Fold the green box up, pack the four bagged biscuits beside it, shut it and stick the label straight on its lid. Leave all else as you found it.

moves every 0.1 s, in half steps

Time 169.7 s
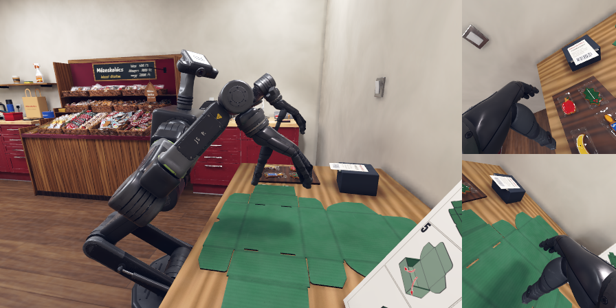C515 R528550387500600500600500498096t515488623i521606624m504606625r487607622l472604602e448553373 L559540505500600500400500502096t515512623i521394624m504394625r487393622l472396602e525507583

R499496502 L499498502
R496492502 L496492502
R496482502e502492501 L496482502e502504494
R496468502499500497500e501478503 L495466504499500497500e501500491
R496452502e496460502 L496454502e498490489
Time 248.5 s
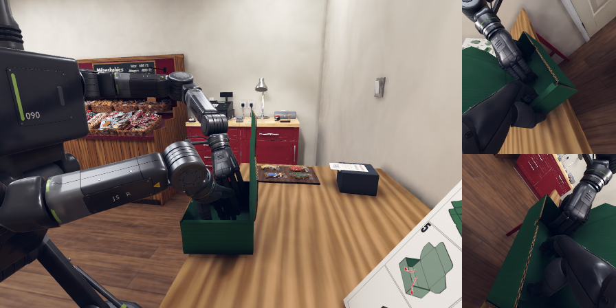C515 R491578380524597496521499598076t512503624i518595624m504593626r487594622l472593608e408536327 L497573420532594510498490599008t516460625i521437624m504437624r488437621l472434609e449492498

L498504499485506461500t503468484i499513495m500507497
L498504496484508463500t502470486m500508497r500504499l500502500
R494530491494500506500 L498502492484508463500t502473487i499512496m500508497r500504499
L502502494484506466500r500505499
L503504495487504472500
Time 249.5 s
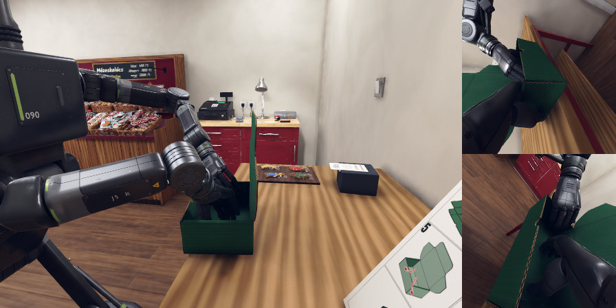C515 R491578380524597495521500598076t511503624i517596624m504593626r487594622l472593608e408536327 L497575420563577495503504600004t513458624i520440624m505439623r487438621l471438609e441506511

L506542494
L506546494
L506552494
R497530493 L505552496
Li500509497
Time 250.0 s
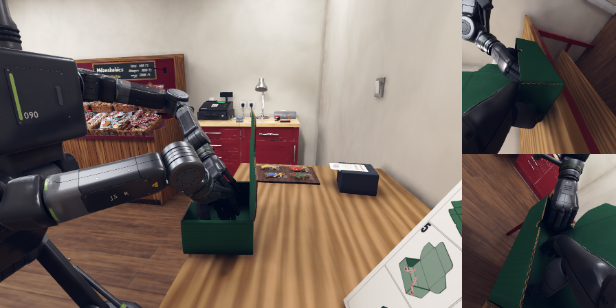C515 R490578380524597495522500598078t512502624i517596624m504593626r487594622l472593608e408536327 L497577420562578495502505600004t510459624i520441623m504439623r488439622l472437609e441508511

hold
hold
R506518499494496506500i504497501 L506530494511496498500t509471487i500508497m500503500
R515504503494494506500t503499500m500501499r500501500l500502499 L507516493519490496500t508474489i500506498m500502500
R518478505495494504500t502497500i502499501m500502499r500502500l500503499 L508508491519490496500t508477490i500505498m500501500r500503499e508506481
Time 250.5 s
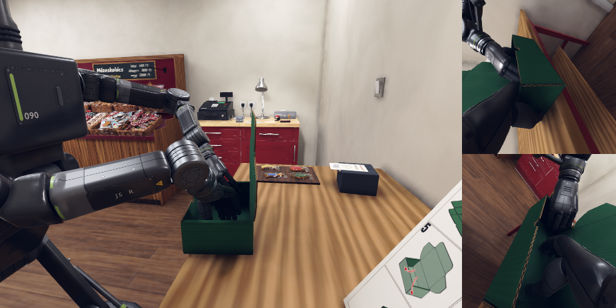C515 R492577381522597495519501598077t515501624i520594625m504593625r487594622l473593608e409536328 L497577420562579503498498600004t510459624i520440624m504439624r488439622l472438609e442507509

R516448505t500496500i502502501m500503500r500503500l500504498 L504500493514492497500t508478492i500505499e508500484
R511404509497498501500m500503500 L498500496508494498500t507480492e504500491
R500380507499500502500 L491504499t506482493i500506498r500503499
R487392477501508506500 L504504498501502498500t506483493
R469426439504518512500 L519504496500506500500i500506498
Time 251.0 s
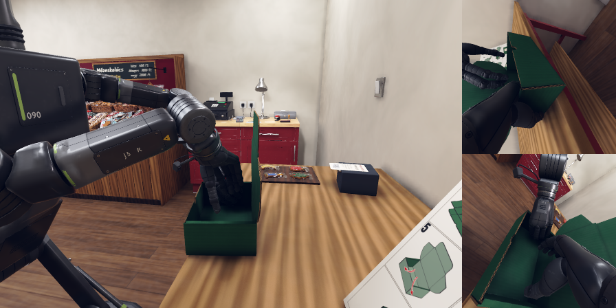C515 R492556379519598494522502598084t515497624i521597626m504597625r487596622l473594607e414527327 L498577419563578508496493600005t510458624i520439624m504437624r487438622l473438609e444507507

R456456399508526520500 L545506494500508500500t506484494
R449468378512530522500 L566506491500512500500
R446472371511530524500 L576508490500514500500
R449472382508528520500 L573508491500514500500t505484494
R468480429506518513500 L558508493500510500500r500502499
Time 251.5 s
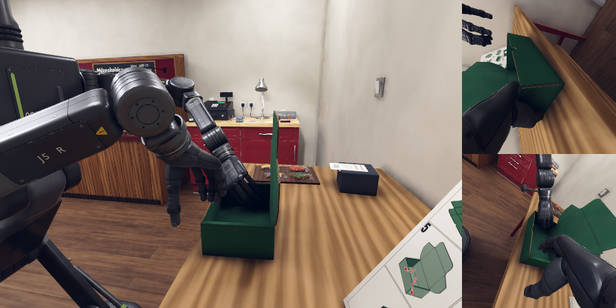C515 R480548351502600499544500590084t515497624i521596626m504597625r487596622l473594607e403525310 L513577417563578501506493600005t511458624i520438624m504438624r487438621l473438609e449497497

R491494477503508507500 L545508497500506500500
R503502509 L539506502500504500500t504485494e517420394
R506502516e508496503 L540502505501506498500e511456418
R504502512 L528504504e504492457
Le502506487
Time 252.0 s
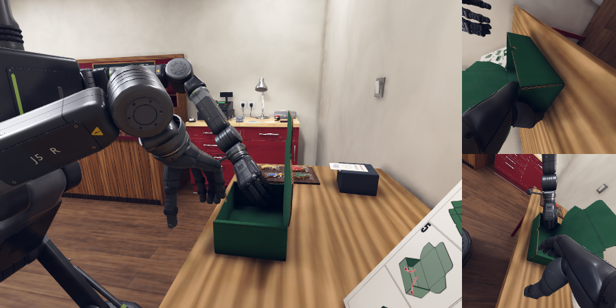C515 R480548352500600500545500589084t515497624i521596626m504597625r487596622l473594607e402524308 L522577416563577499510493599005t511458624i520438624m504437624r487438621l473438609e453483478

hold
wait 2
Lt503485494
hold
R496498502
R494498501
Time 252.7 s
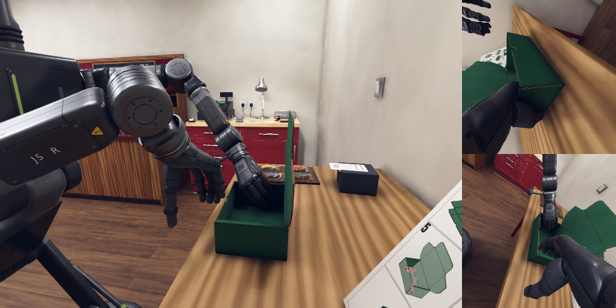C515 R480548352500600500545500589084t515497624i521596626m504597625r487596622l473594607e402524308 L522577416564577499510493599005t511458623i520438624m504437624r487437621l473438609e453483478

hold
hold
hold
Lt502486495r501502500e502510501
Le502516508
Le500518514
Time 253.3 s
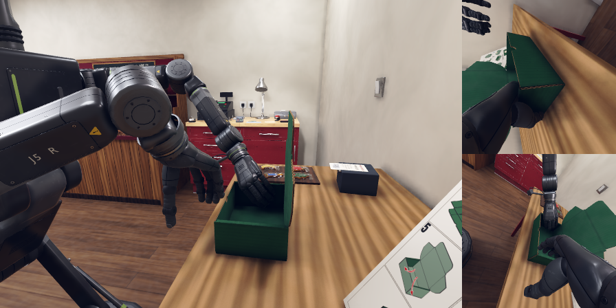C515 R480548352500600500545500589084t515497624i521596626m504597625r487596622l473594607e402524308 L522577416564577499510493599005t510458624i520438624m504437624r488437622l473438609e453484478

Le501520513
Le498516513
Le501518510
Le499518512
hold
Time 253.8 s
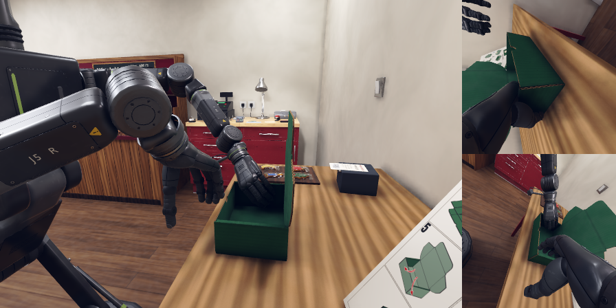C515 R480548352500600500545500589084t515497624i521596626m504597625r487596622l473594607e402524308 L522577416564577499510493599005t510458624i520438624m504437624r488437622l473438609e453487482

Le499514509
hold
Le500516507
hold
Le499516509
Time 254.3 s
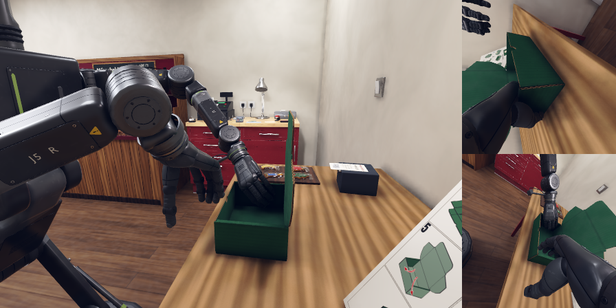C515 R480548352500600500545500589084t515497624i521596626m504597625r487596622l473594607e402524308 L522577416564577499510493599005t510458624i520438624m504437624r488437622l473438609e453488484

hold
Le499518509
hold
Le498518511
Lt501486495r500503499l501500500
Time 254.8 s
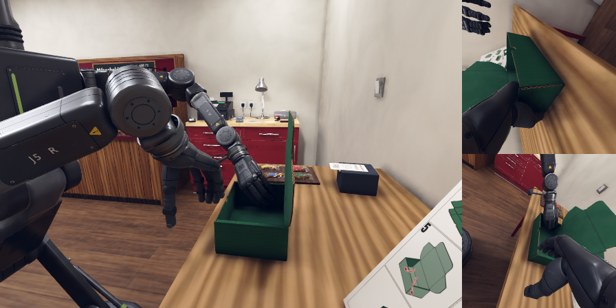C515 R480548352500600500545500589084t515497624i521596626m504597625r487596622l473594607e402524308 L522577416564577499510493599005t510458624i520438624m504437624r488437622l473438609e453490486

Le497520512
R499496502 Le496524514
Le496532517
Le495530516
L497504501e493536517
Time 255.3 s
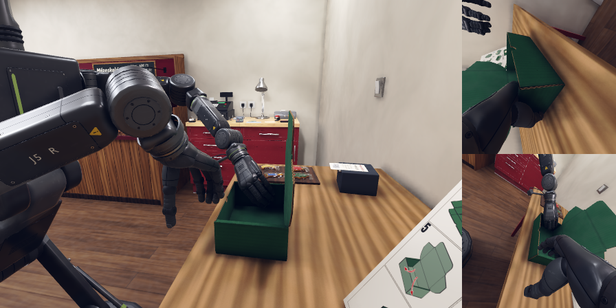C515 R480548352500600500545500589084t515497624i521596626m504597625r487596622l473594607e402524308 L522577416564577499510493599005t510458624i520438624m504437624r488437622l474438609e452495489

R483496489498502499500 L499502502t501492497i500504499m500502499r500501500e492532516
R449496461497508501500 L499500502t500499500i500501500m500501500r500501500e495524511
R419492434496514502500 Lt500501500i500499500m500499500r500499500l500499500e498510503
R403492422498516503500 Lt500501500i500498500m500498500r500498500l500498500
R403490422498514503500 L496496499t500502500i500497500m500497500r500497500l500497500
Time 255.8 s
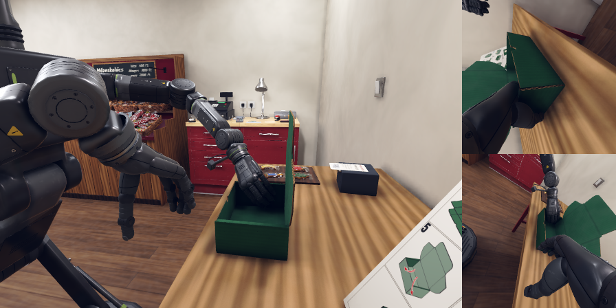C515 R465547339499600498553502585084t515497624i521596626m504597625r487596622l473594607e388524298 L522577416563577499510493599009t510460624i520436624m504436624r488436622l474437609e451499491

R403490422498514503500 L496488499502500501500t500502500i500497500m500497500r500497500l500496500
R400490422496514502500 L494468498503498499500t502512500i500491501m500492501r500493500l500492500
R395490419496514502500 L493440496506494499500t504520500i500486501m500487501r500489500l500488500
R414492431496512502500 L493420496508492498500t504523500i500481501m500482501r500488500l500487500e503404485
R459494468 L493416496508490498500t503521500i500481500m500481500r500486500l499483500e500430493
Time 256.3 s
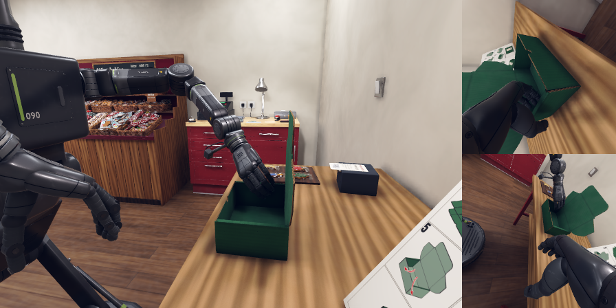C515 R442545320497600495562505578084t515497624i521596626m504597625r487596622l473594607e360515284 L521565416564577505507488599048t514481624i520418626m504419625r488423622l474422609e452486489

R497498501 L487426501507490500500t502516500i501484500m500485500r500485500e493458517
R513498513 L477434513505492503500t501510500i501492500m500492500r500490500e489480538
L456446531504496508500i500499500m500499500r500496499l500498499e482482556
L426456547505498511500i500503500m500503500l500498499
R494496501500500500500 L406462558504500512500i500504500m500504500
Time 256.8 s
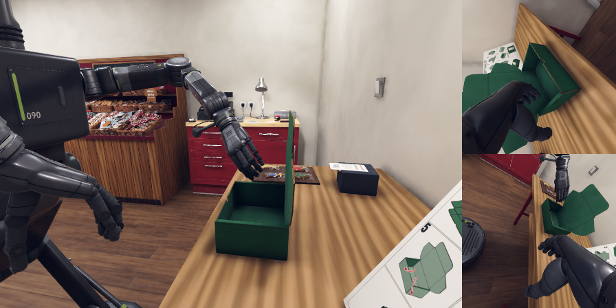C515 R444545322497600495562506578084t515497624i521596626m504597625r487596622l473594607e361515284 L513552420561579511503484599070t515494624i521408626m504409625r488412621l473411609e448478499

L400468561503500514500i500503500
L419474550501500513500i500502500
L455486528
hold
L499502502501500503500
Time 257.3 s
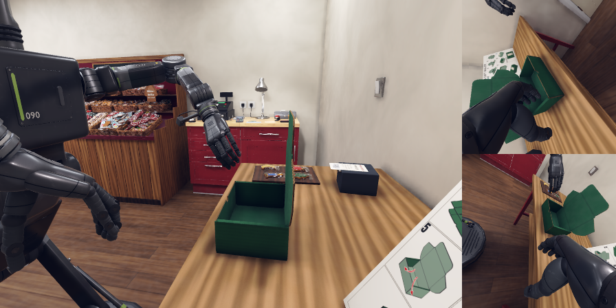C515 R443545321497600495562506578084t515497624i521596626m504597625r487596622l473594607e360515284 L497548430555583512504483599068t515494624i521411626m504412625r488412621l473410608e441474512

L500500500
hold
hold
hold
L496498502
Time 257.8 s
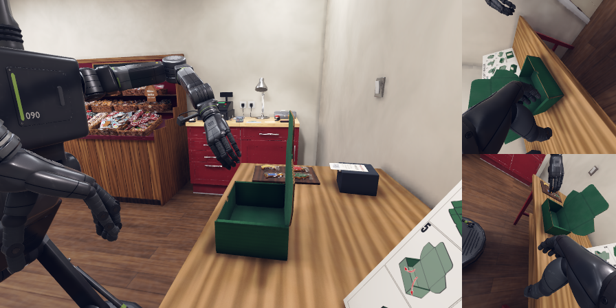C515 R443545321497600495562506578084t515497624i521596626m504597625r487596622l473594607e360515284 L497548429554583512504483599068t515494624i521411626m504412625r488412621l473410608e441474512

L493496503
R497498501
L495496504
hold
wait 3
L498498499
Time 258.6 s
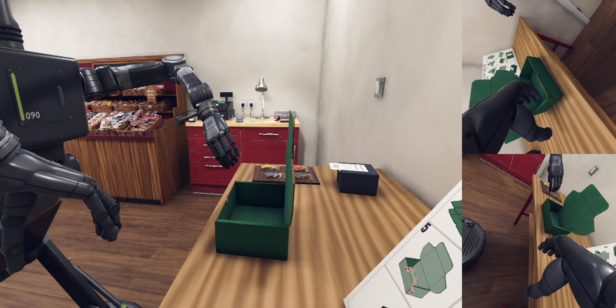C515 R443545321497600495562506578084t515497624i521596626m504597625r487596622l473594607e360515284 L496547430554583512504483599068t515494624i521411626m504412625r488412621l473410608e441474512

L494496494497504501500
L491496489494506501500
L489494483490510501500
L487494480490512501500
L484492473487514501500
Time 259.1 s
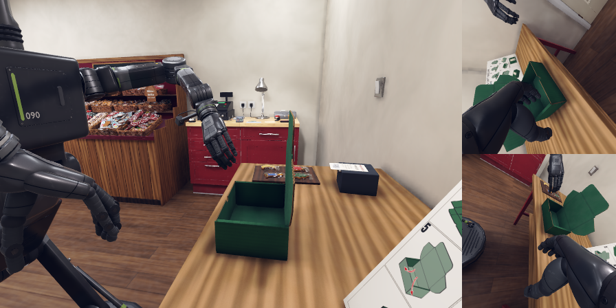C515 R443545321497600495562506578084t515497624i521596626m504597625r487596622l473594607e360515284 L495547427554584506509488599068t515494624i521412626m504412625r488412621l473410608e441475513

L482488469484516499500
L483484465481516497500
L484478463478518497500
L483474460474518495500
L488466461472518491500e497524508
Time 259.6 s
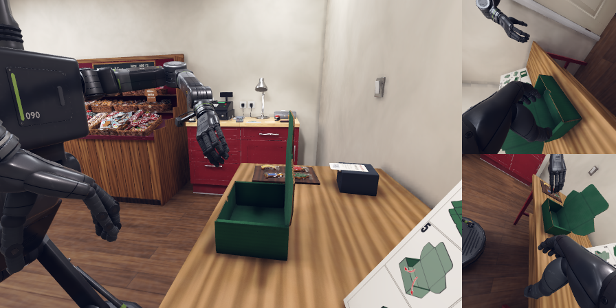C515 R443545321497600495562506578084t515497624i521596626m504597625r487596622l473594607e360515284 L491543417555582486523502597068t515494624i521412626m504412625r488412621l473410608e441480514

L491462463470516487500e496524509
L495454463468512486500e497528508
L502448468466508482500e496530509
L509444475466504480500e493532514
L517442485465498477500e492536512
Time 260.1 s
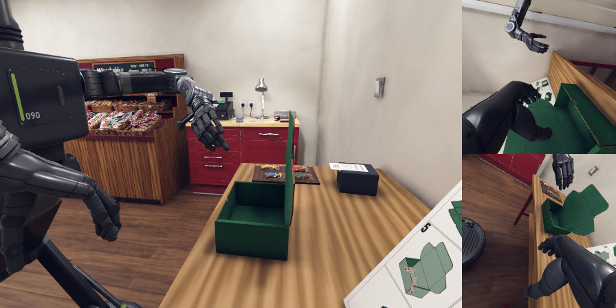C515 R443545321497600495562506578084t515497624i521596626m504597625r487596622l473594607e360515284 L491531406562566457535525590068t515494624i521412626m504412625r488412621l473410608e440486517

L528438494468492476500e491538513
L536438507469486475500e489536512
L543446521474480473500e488538514
L552446534477472473500e485530519
L557456548483466475500e486536514
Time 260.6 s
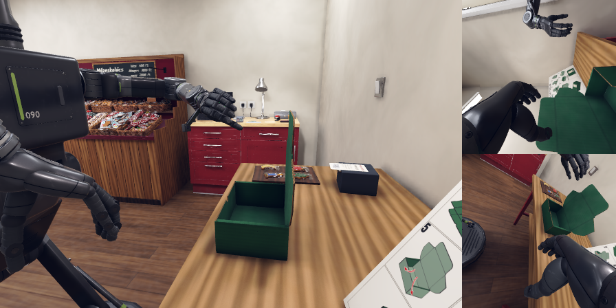C515 R443545321497600495562506578084t515497624i521596626m504597625r487596622l473594607e360515284 L502516408580540454530540587068t515494624i521412626m504412625r488412621l473410608e437494520

L562466562490460479500e483536518
L565476579496456485500e481534518
L566496596502452494500e477534521
L562514609508450503500e477528521
L556534619513448513500e477524521
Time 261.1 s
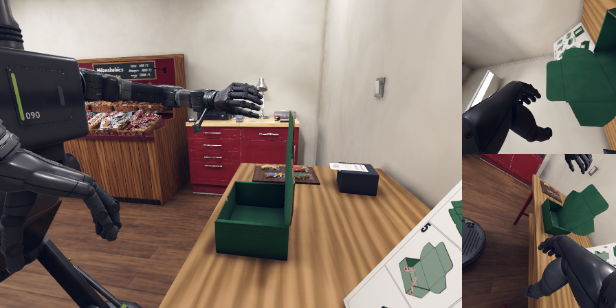C515 R443545321497600495562506578084t515497624i521596626m504597625r487596622l473594607e360515284 L518512429594531487500540592068t515494624i521412626m504412625r488412621l473410608e432502525

L542550621517452521500e477522521
L527562619521458530500e474522521
L511572613522466536500e475518519
L495578605523472542500e476516518
L479580597525480545500e476514518
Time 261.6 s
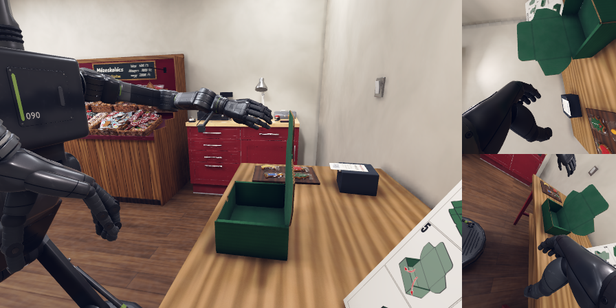C515 R443545321497600495562506578084t515497624i521596626m504597625r487596622l473594607e360515284 L524529459582553524461519590068t515494624i521412626m504412625r488412621l473410608e426507530

L465576585523488549500e477512516
L456572574519496551500e477510516
L446566563513502552500e481506514
R499498502 L442556555509506552500e481504514
L440546547503508550500e482504512
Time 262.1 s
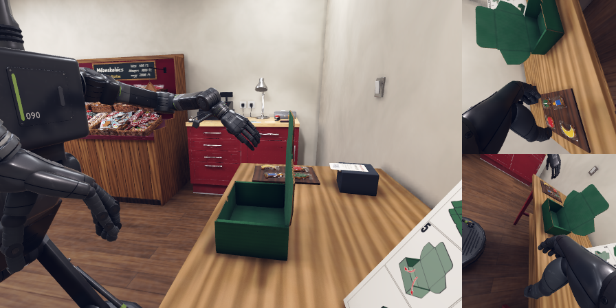C515 R443545321497600495562506578084t515497624i521596626m504597625r487596622l473594607e360515284 L512547478553577536457487589068t515494624i521412626m504412625r488412621l473410608e420509534

L439536534498510547500e487504508
L439526527495512544500e487502508
L439516520491514542500e491502506
L442506515486516539500e490500508
L444502509484518535500e491502506
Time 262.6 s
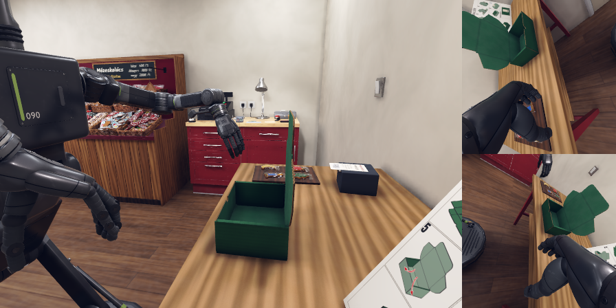C515 R443545322497600495562506578084t515497624i521596626m504597625r487596622l473594607e360516284 L496554484524593527474479594068t515494624i521412626m504412625r488412621l473410608e417510536

L448494506483518529500e491500506
L453490502483518525500e491500506
L458486501484516521500e492500504
L462484499485516519500
L467482500485516516500
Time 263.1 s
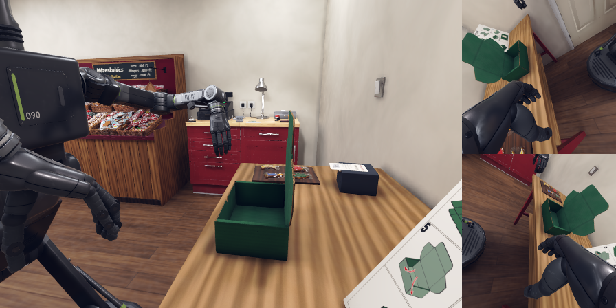C515 R443545322497600495562506578084t515497624i521596626m504597625r487596622l473594607e360515284 L485553484509599512491488599068t515494624i521412626m504412625r488412621l473410608e415510538

L473484501485514512500
L478486500487510508500
L483488501490508508500
L488490499494506506500
L493494500496504502500
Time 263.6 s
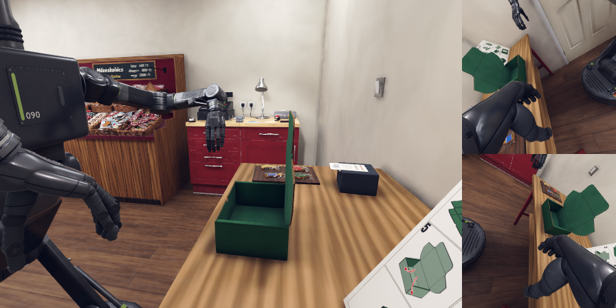C515 R443545322497600495562506578084t515497624i521596626m504597625r487596622l473594607e360515284 L479550483501600501502499600068t515494624i521412626m504412625r488412621l473410608e414509539

hold
hold
L500498500
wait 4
L499498497
hold
hold
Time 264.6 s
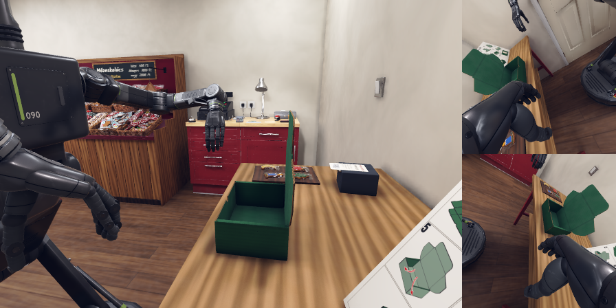C515 R443545322497600495562506578084t515497624i521596626m504597625r487596622l473594607e360515284 L479549483500600500503500600068t515494624i521412626m504412625r488412621l473410608e414509539

hold
Ll501503501
Lt500504500i499496500m500510498r500505500
Lt500510500i497489500m501531484r500526492l502517502
Lt500515499i495485499m501539464r502545469l505540491
Lt500514499i495488498m502532454r502540453l506549466
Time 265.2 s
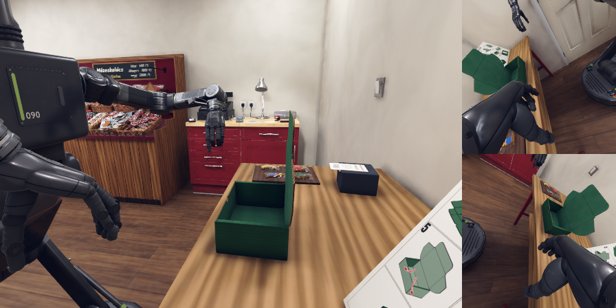C515 R443545322497600495562506578084t515497624i521596626m504597625r487596622l473594607e360515284 L479549483500600500503500600068t515507624i517398625m505448599r488449602l476442606e414509539

Lr502521459l503530454
Lm501504485r501505478l501510464
Lm500500495l500499485
Lm500500498r500500498
Lr500500498l501500498 B502502499
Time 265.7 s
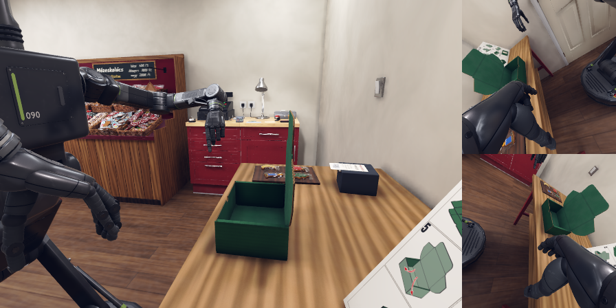C515 R443545322497600495562506578084t515497624i521596626m504597625r487596622l473594607e360515284 L479549483500600500503500600072t515512623i515395624m506456575r490460570l479462564e414509539

Lr500500498 B508508497
Lr500500498l501500498 B517517493
Lr500500498l500500498 B527526489
B536534485
B542540483
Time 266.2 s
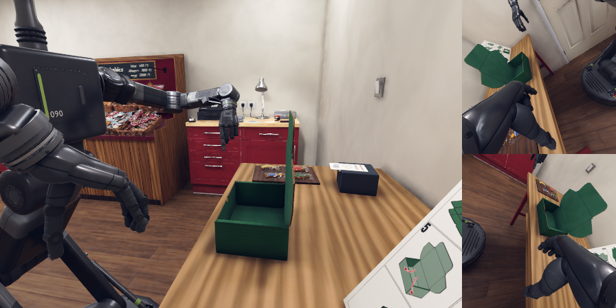C515 R454545328497600496565505576084t515497624i521596626m504597625r487596622l473594607e369516292 L495549488501600500506500600072t515512623i515395624m506456574r490461567l479462561e430510544

Lr500499499l500499499 B546544481
B546544481
B545542482
B541539483
B536534485
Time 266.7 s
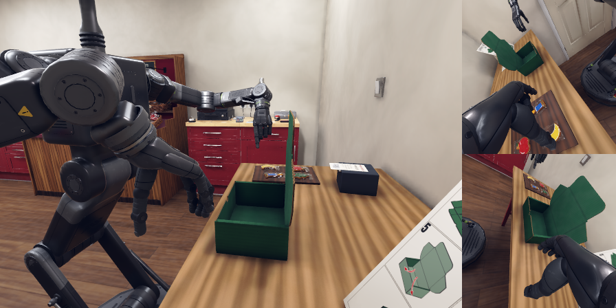C515 R477545339496600496570506571084t515497624i521596626m504597625r487596622l473594607e388515309 L529550496500600500513500599072t515512623i515395624m506457574r490460566l479461560e466509557

B528527489
B519519493
B509509496
hold
hold
